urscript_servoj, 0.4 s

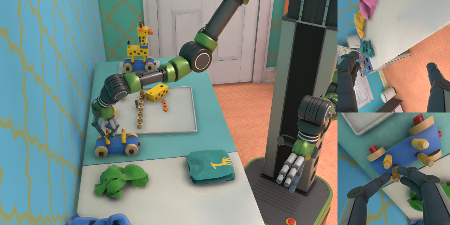R joints 21 35 58 -32 -68 -121, 661 -501 93, 4 1 -100, -28 96 0, 15, tips 0 -15 145, 12 14 146, -12 20 146. L joints 0 6 112 0 -109 0, 600 221 178, 75 0 -66, -66 0 -75, 126, tips 0 75 145, 12 -74 147, -12 -74 147. Torso joints 622. Base. Camera 1478 479 1029, -65 -52 -56, -61 79 -4
servoj([0.3713, 0.6119, 1.0079, -0.5571, -1.1793, -2.1116]) # right
rq_move(225) # right
set_thumb([0.000, -0.015, 0.145]) # right
set_index([0.012, 0.014, 0.146]) # right
set_middle([-0.012, 0.020, 0.146]) # right
servoj([0.0022, 0.1022, 1.9513, 0.0002, -1.9038, -0.0030]) # left
rq_move(0) # left
set_thumb([0.000, 0.075, 0.145]) # left
set_index([0.012, -0.074, 0.147]) # left
set_middle([-0.012, -0.074, 0.147]) # left
set_torso([0.622])
set_base([0.000, 0.000, 0.0000])

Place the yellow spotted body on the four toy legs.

servoj([0.3943, 0.5543, 1.2253, -0.5173, -1.3046, -2.2069]) # right
rq_move(148) # right
set_thumb([0.000, -0.038, 0.145]) # right
set_index([0.012, 0.037, 0.146]) # right
set_middle([-0.012, 0.039, 0.147]) # right
set_base([0.000, 0.000, -0.0001])
